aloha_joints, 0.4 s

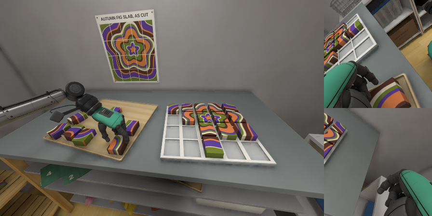R joints 152 91 -107 117 88 -87 27, 450 -380 225, 0 1 -100, 100 0 0, 40, tips 15 9 124, 15 84 125, 6 44 74, -9 40 66, -21 39 60. L joints 97 86 -84 107 123 -74 -64, 434 317 48, -1 1 -100, -16 99 1, 43, tips 15 -7 124, 15 -87 125, 7 -44 74, -10 -40 66, -21 -39 60. Torso joints 185. Base. Head 18 21. Camera 179 29 391, 80 29 -53, 30 -95 -6
[1.688, 1.500, -1.461, 1.865, 2.140, -1.296, -1.119, 0.45, 0.015, -0.007, 0.124, 0.015, -0.087, 0.125, 0.007, -0.044, 0.074, -0.010, -0.040, 0.066, -0.021, -0.039, 0.060, 2.651, 1.584, -1.864, 2.040, 1.542, -1.516, 0.463, 0.42, 0.015, 0.009, 0.124, 0.015, 0.084, 0.125, 0.006, 0.044, 0.074, -0.009, 0.040, 0.066, -0.021, 0.039, 0.060, 0.185, 0.000, 0.000, 0.000, 0.314, 0.367]

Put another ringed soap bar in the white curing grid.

[1.665, 1.501, -1.472, 1.866, 2.134, -1.268, -1.137, 0.46, 0.015, -0.007, 0.124, 0.015, -0.087, 0.125, 0.007, -0.043, 0.073, -0.010, -0.040, 0.066, -0.021, -0.039, 0.060, 2.651, 1.584, -1.864, 2.040, 1.542, -1.516, 0.463, 0.41, 0.015, 0.009, 0.124, 0.015, 0.084, 0.125, 0.006, 0.043, 0.074, -0.009, 0.040, 0.065, -0.021, 0.039, 0.060, 0.185, 0.000, 0.000, 0.000, 0.315, 0.368]
